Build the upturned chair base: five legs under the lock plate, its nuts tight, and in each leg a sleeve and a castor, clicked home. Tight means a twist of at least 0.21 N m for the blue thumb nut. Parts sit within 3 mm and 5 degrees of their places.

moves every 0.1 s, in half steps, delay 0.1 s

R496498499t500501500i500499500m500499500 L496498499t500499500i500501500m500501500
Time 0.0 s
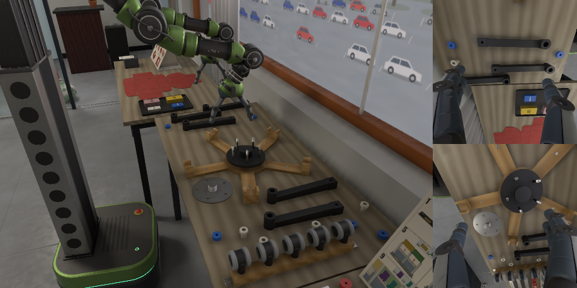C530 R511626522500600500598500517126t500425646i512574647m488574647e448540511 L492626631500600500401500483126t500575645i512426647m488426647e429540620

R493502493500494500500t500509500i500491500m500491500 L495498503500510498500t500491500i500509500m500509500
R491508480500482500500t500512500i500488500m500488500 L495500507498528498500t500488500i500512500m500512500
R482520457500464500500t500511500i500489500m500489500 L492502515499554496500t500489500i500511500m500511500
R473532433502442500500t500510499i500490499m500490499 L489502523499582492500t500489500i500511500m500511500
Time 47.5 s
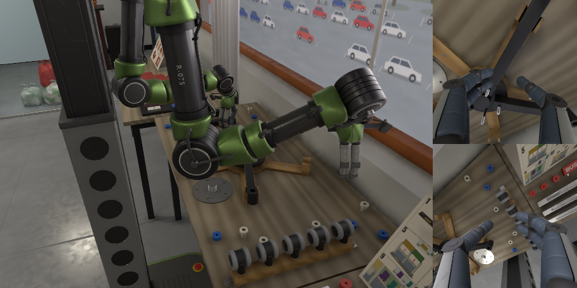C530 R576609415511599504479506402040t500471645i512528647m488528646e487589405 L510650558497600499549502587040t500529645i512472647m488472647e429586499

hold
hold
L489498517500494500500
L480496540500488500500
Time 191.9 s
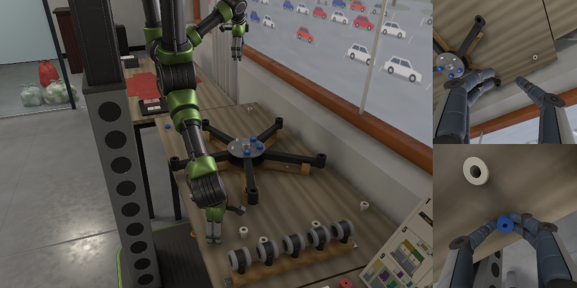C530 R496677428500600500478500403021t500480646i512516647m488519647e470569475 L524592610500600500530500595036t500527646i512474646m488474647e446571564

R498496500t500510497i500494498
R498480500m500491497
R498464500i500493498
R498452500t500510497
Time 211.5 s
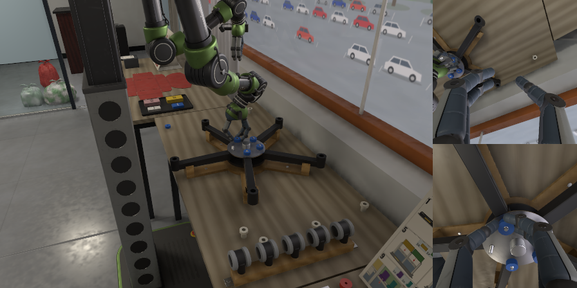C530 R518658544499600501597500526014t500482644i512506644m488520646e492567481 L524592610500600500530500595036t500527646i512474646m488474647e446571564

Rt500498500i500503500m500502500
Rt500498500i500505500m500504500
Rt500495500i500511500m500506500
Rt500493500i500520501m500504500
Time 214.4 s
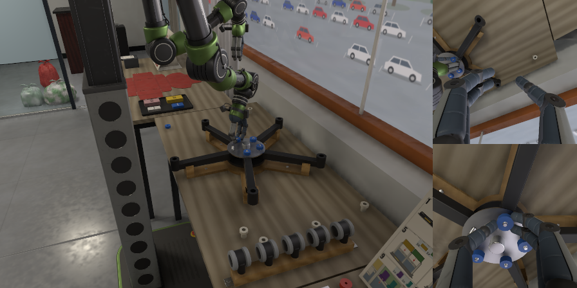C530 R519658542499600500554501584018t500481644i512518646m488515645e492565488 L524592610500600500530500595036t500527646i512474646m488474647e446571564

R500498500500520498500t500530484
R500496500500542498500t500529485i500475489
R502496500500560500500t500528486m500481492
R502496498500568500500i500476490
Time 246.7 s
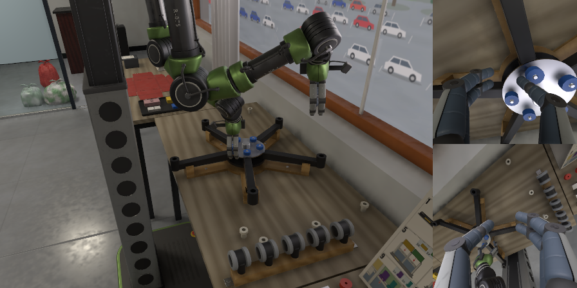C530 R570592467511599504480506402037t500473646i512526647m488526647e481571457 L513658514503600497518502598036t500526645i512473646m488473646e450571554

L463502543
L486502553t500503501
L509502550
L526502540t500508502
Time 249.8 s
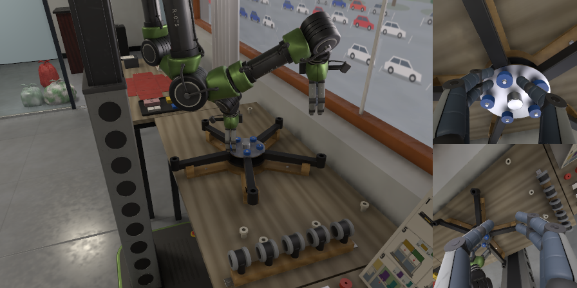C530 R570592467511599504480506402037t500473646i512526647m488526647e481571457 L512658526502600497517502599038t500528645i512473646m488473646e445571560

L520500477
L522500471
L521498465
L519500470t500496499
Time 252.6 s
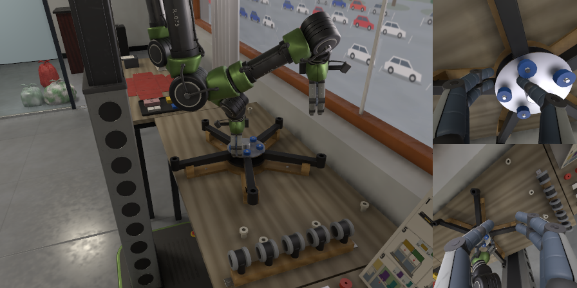C530 R570592467511599504480506402037t500473646i512526647m488526647e481571457 L517658517502600498517502599037t500528646i512473646m488473646e452571554

L477498557t500501500
L460496553
L463496535
Lt500501500
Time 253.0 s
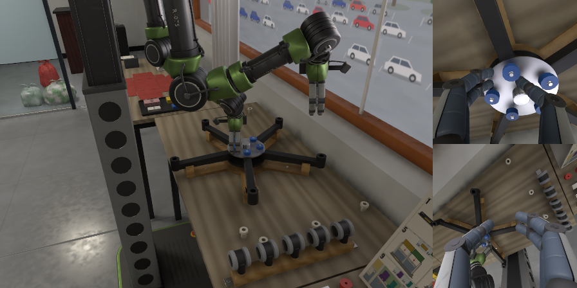C530 R570592467511599504480506402037t500473646i512526647m488526647e481571457 L515658525502600497517502599036t500527645i512473646m488473646e447571559

hold
L498500500
hold
hold
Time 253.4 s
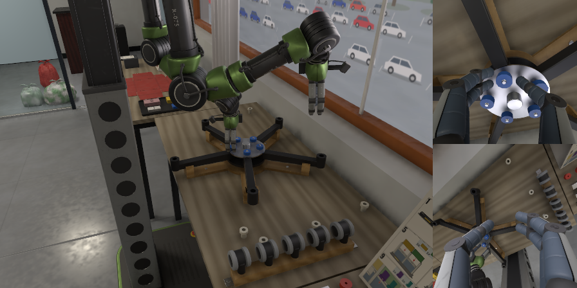C530 R570592467511599504480506402037t500473646i512526647m488526647e481571457 L512658527502600497517502599037t500528645i512473646m488473646e444571561

Lt500498500i500501500m500501500
L498498502500496500500t500495499i500503499m500504499
L498494500500480500500t500499500i500501500m500501500
L498490500500460500500t500501500i500499500m500499500
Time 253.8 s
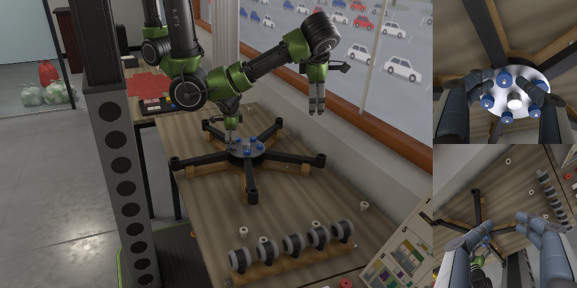C530 R570592467511599504480506402037t500473646i512526647m488526647e481571457 L512658527502600497516502599035t500526645i512474646m488474646e444571561

L498488498500446500500i500499501
L498488500500440500500
L498496500501440504500
L498504500503440507500
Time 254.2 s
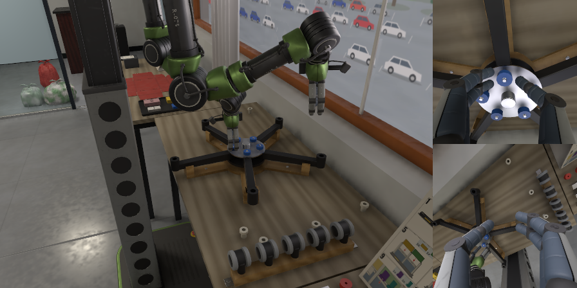C530 R570592467511599504480506402037t500473646i512526647m488526647e481571457 L512656526503600498488502599036t500527645i512474647m488474646e447571559

L498510500503440507500
L500510500501442504500
L500506500502460502500
L498502500500480502500
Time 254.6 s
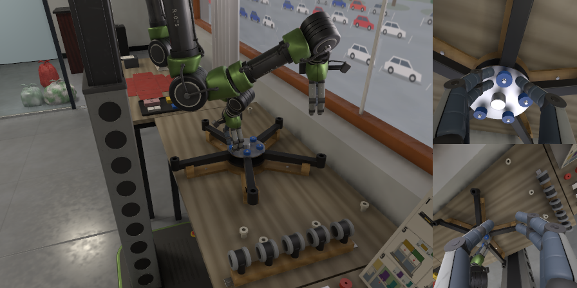C530 R570592467511599504480506402037t500473646i512526647m488526647e481571457 L512657526500600500454500589036t500527645i512474647m488474646e453571555

hold
hold
hold
Lt500493501i500505500m500507501
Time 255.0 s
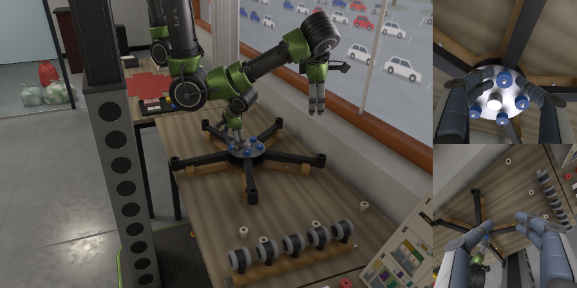C530 R570592467511599504480506402037t500473646i512526647m488526647e481571457 L512658526499600500446500584036t500527645i512474647m488474646e454570555

Lt500490501m500510501
Lt500496500i500505500m500506500
Lt500495500i500505500m500506500
Lt500500499i500505500m500501499
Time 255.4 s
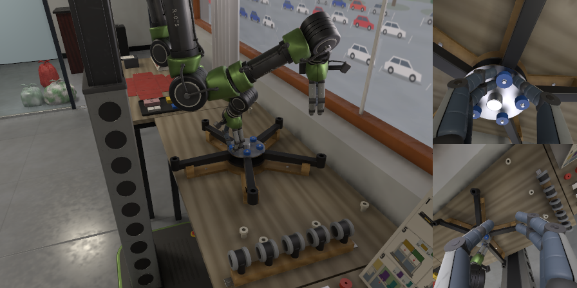C530 R570592467511599504480506402037t500473646i512526647m488526647e481571457 L512658526499600500446500584024t500521646i512479647m488481647e454570555

Lt500494498i500503499m500504498
Lt500485494i500509497m500512496
Lt500477490i500515494m500518493
L500498500500510498500t500476488i500516493m500520492
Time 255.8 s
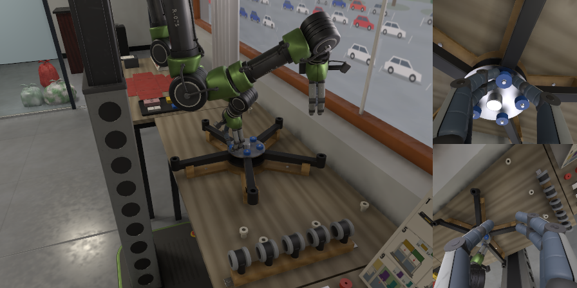C530 R570592467511599504480506402037t500473646i512526647m488526647e481571457 L512658526499600500446500584019t500519645i512484646m488482646e454570555

L500498500500528498500t500477489i500515494m500520492
L500498500500556500500t500478490i500514494
L500498500500588500500
L500498502500610500500
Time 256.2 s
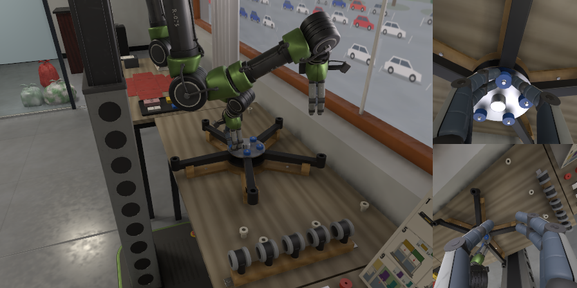C530 R570592467511599504480506402037t500473646i512526647m488526647e481571457 L512658527500600500465500594018t500518644i512484645m488482646e453571555

L500498502500622500500
L500498502500626498500
L498498500500628498500
L498498500500628498500
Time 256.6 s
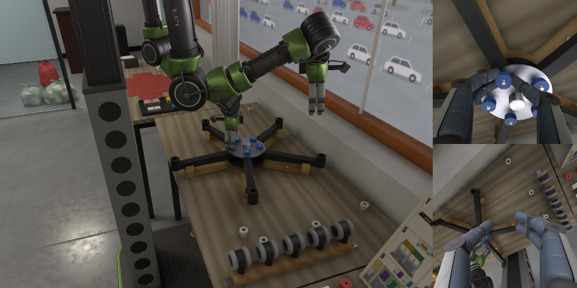C530 R570592467511599504480506402037t500473646i512526647m488526647e481571457 L512658527499600500534501594017t500518644i512485645m488482646e445571560

L498498500500630498500
L496498501500630498500
L493498503500630498500i500516494m500516493
L491498505500622498500
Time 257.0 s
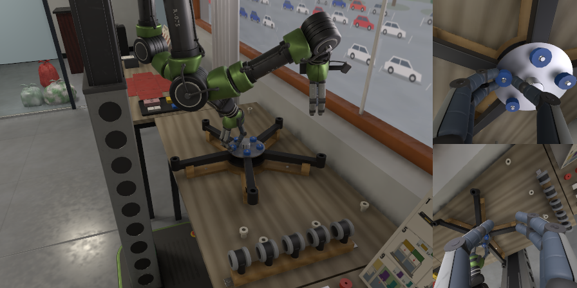C530 R570592467511599504479506402037t500473646i512526647m488526647e481571457 L513658526499600499589501545017t500518644i512483645m488485646e436571568

L491498507500610498500
L492498511502582498500
L494498515502548498500t500480491i500517494m500510495
Lt500481492i500516494m500508496
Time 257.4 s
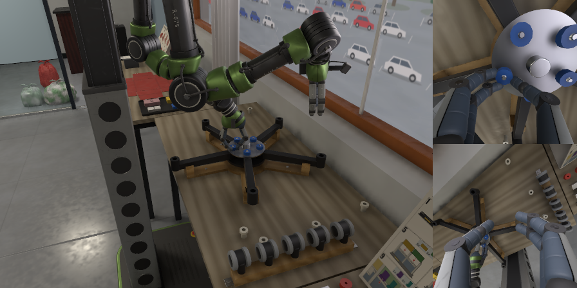C530 R570592466511599504479506402037t500473646i512526647m488526647e481571457 L513658525499600500599500489014t500517644i512480646m488491645e429570571

Lt500482493i500516495m500506497
Lt500483493i500516495
Lt500484493i500515495m500505496
L493500517502504500500t500489496i500511497m500504498
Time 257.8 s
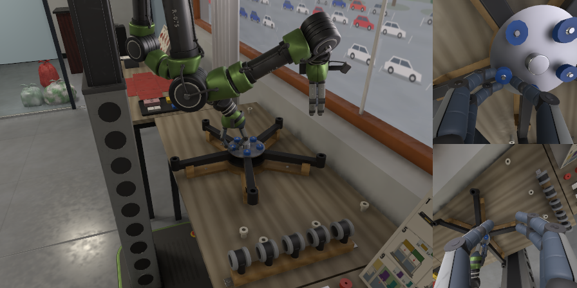C530 R570592467511599504479506402037t500473646i512526647m488526647e481571457 L513658525500600499599500485014t500516644i512479646m488491645e428570571

Lt500496499i500504499m500501499
Lt500501500i500499500m500499500
Lt500502500i500498500m500498500
Lt500503500i500497500m500496500
Lt500504500i500496500m500495500
Lt500508500i500494500m500484500
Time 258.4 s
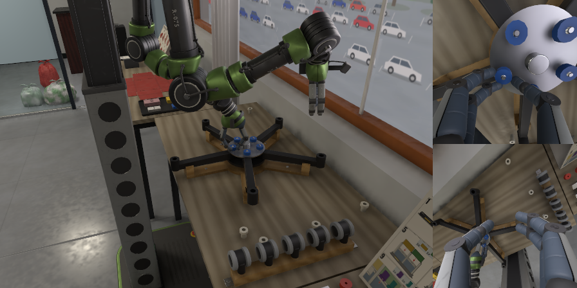C530 R570592467511599504480506402037t500473646i512526647m488526647e481571457 L513658525500600499599499484019t500519645i512476647m488490645e428570571

Lt500507501i500497500m500481501
Li500501500m500481500
Li500502500m500492501
L498498500500498500500m500500501
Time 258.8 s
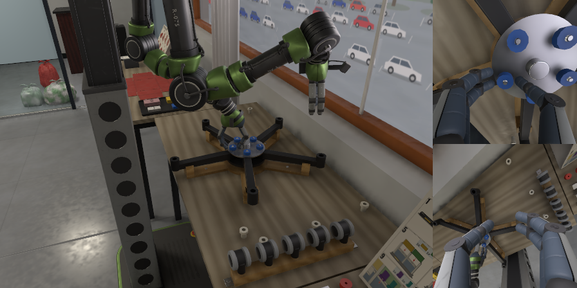C530 R570592468511599504480506402037t500473646i512526647m488526647e481571457 L513658527500600500599500483037t500526645i512472647m488473646e427570572

L498494498500478500500m500504501
L496490497500458500500m500504500
L498488498500442500500
L498488500500436498500
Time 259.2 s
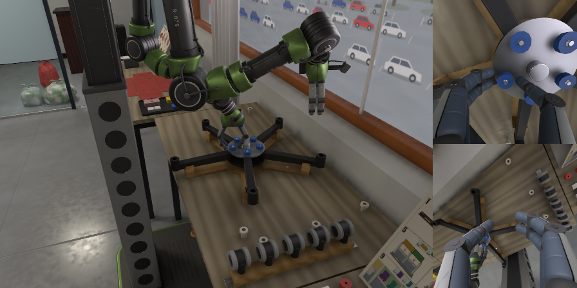C530 R570592467511599504480506402037t500473646i512526647m488526647e481571457 L513657527500600500600500494037t500527646i512474647m488473647e428570572

L498494502500434498500
L498502502500434500500
L498508500500434500500
L498510498502438500500
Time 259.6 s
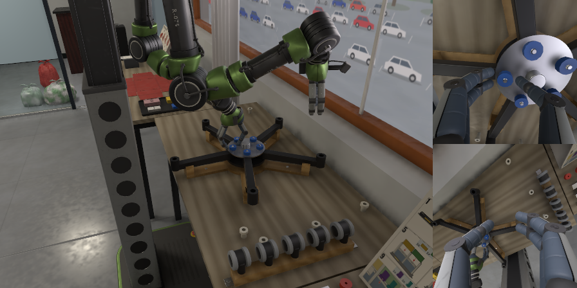C530 R570592467511599504480506402037t500473646i512526647m488526647e481571457 L512656527500600500595500532036t500527646i512474647m488473647e431570571

L498508498502458500500
L498504500500478500500
hold
hold
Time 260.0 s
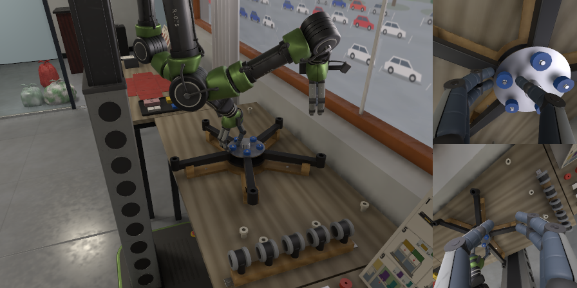C530 R570592467511599504480506402037t500473646i512526647m488526647e481571457 L513658527500600500582500557036t500527646i512474647m488473647e436571568

hold
hold
Lt500495500i500509500m500509500
Li500510500m500510500
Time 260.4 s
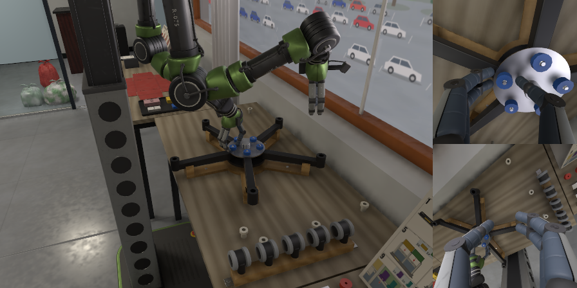C530 R570592467511599504480506402037t500473646i512526647m488526647e481571457 L512658527500600500581500558036t500527646i512474647m488474647e436571568

Lt500495500i500505500m500505500
Lt500495500i500505500m500505500
Lt500495500m500500499
Lt500492497i500507498m500508498
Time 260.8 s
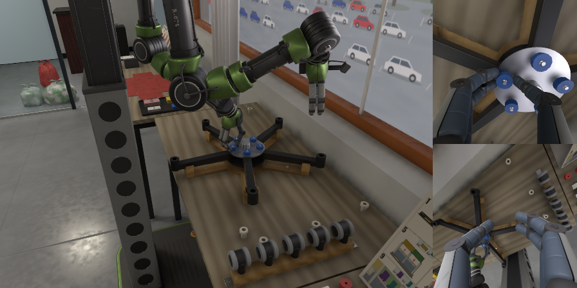C530 R570592467511599504480506402037t500473646i512526647m488526647e481571457 L512658527500600500582500558023t500521646i512482647m488480647e436571568

Lt500486494i500511496m500513495
Li500509496
L498498500500514500500t500487495m500513496
L498498500500536500500t500486495i500508497m500513496
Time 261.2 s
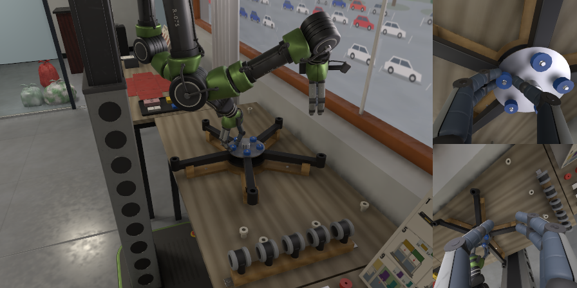C530 R570592467511599504480506402037t500473646i512526647m488526647e481571457 L513658527500600500582500558018t500519645i512486646m488481646e436571568

L498498500500556500500
L498498500500566500500t500486494m500514495
L500498500500558498500t500484493i500510496m500515494
L500496498500536498500t500482492i500510496m500516494
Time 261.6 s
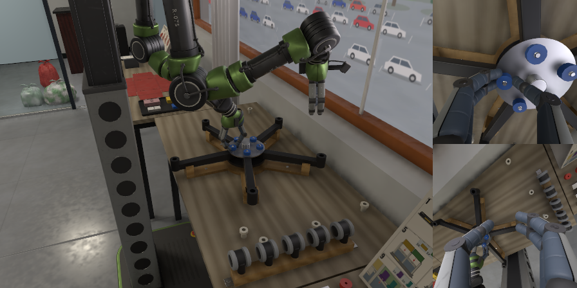C530 R570592467511599504480506402037t500473646i512526647m488526647e481571457 L512658528499600500595501530017t500519645i512488645m488482646e432571570

Lt500482492
Li500507497
Li500506498
hold
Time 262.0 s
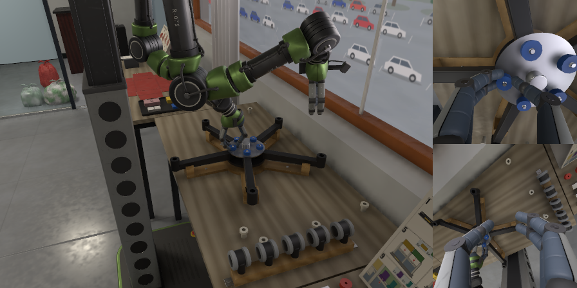C530 R570592467511599504480506402037t500473646i512526647m488526647e481571457 L513658528500600501598500520015t500518644i512490644m488482646e431570571

Lt500487495i500504498m500512495
Lt500496499i500501500m500504499
Lt500501500i500499500m500499500
Lt500502500i500498500m500498500
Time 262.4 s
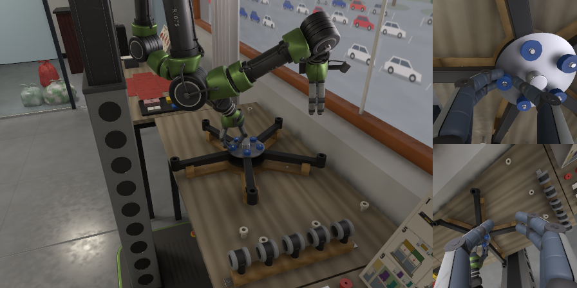C530 R570592467511599504480506402037t500473646i512526647m488526647e481571457 L513658528500600501598500520016t500519645i512489645m488482646e431570571

Lt500503500i500497500m500497500
L501498496498502500500t500503500i500495500m500496500
Lt500507500i500486501m500494500
Li500484501
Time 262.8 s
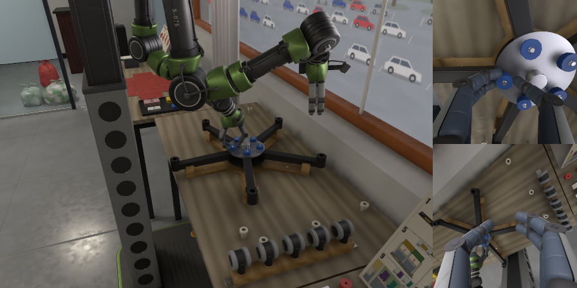C530 R570592467511599504480506402037t500473646i512526647m488526647e481571457 L513658527500600500598500519024t500523645i512486645m488478647e430570571

Lt500503500i500485501
Lt500501501i500495501
L498498502500498500500i500500501
L498496502500488500500
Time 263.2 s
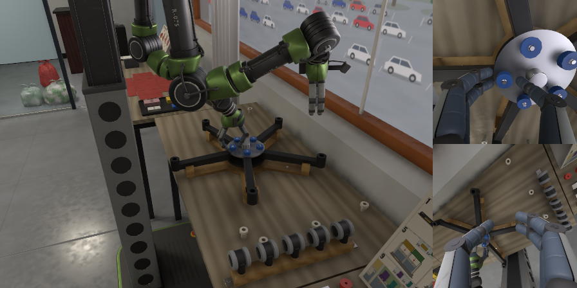C530 R570592467511599504480506402037t500473646i512526647m488526647e481571457 L513658527500600500598500518037t500527645i512471646m488474647e430570571

L496492499500476500500i500502500
L498488500500468500500
L498488500500464500500
L498494500502464500500
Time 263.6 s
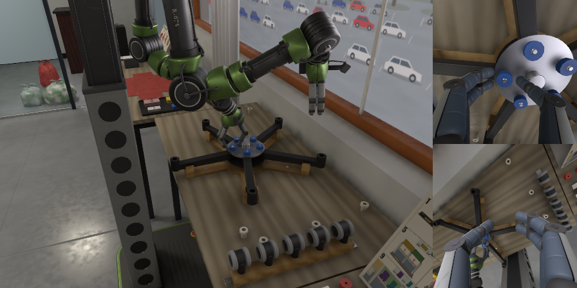C530 R570592467511599504480506402037t500473646i512526647m488526647e481571457 L513657527500600500595500532037t500527646i512473647m488474647e431570571

L498504498502464500500
L498510498500464500500
L498510500500466500500
L496508499500478500500
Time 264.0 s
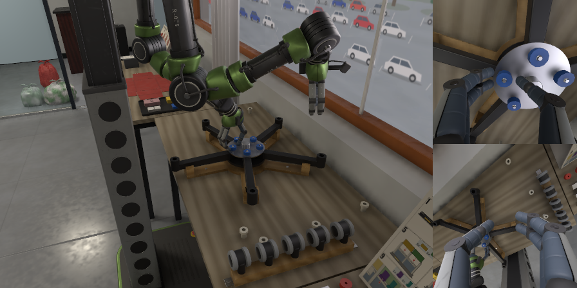C530 R570592467511599504480506402037t500473646i512526647m488526647e481571457 L513657527500600500586500552037t500527646i512473647m488474647e434571569

L498502500
hold
hold
Lt500495500i500508500m500508500
Li500510500m500510500
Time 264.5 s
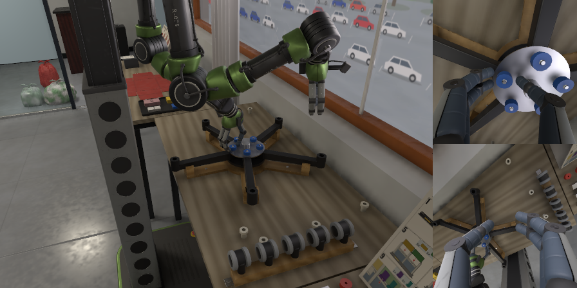C530 R570592467511599504480506402037t500473646i512526647m488526647e481571457 L513658527500600500582500558036t500527646i512474647m488474647e436571568

Lt500494500i500505500m500505500
Lt500494500i500505500m500505500
Lt500495500m500500499
Lt500493497i500506498m500507498
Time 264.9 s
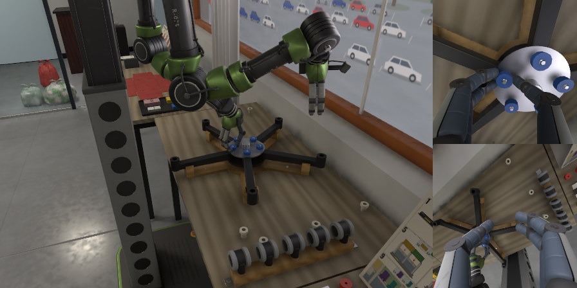C530 R570592467511599504480506402037t500473646i512526647m488526647e481571457 L513658527500600500582500558022t500521646i512482647m488481647e436571568

Lt500487494i500510496m500512496
Lt500487494i500510496m500513496
L498500500500512500500t500486494i500510496m500514495
L498498500500534500500t500486494m500514495
L498498502500556500500t500484494i500511496m500515495
